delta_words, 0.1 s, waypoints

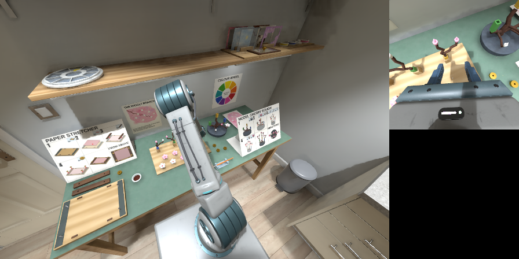R 0 669 653, -8 73 67, 99 -2 13, 52. Camera 810, 0 69 73, 100 0 0

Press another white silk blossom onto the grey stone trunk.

R left 34 down 25 near 33 tipnear 1 ccw 10
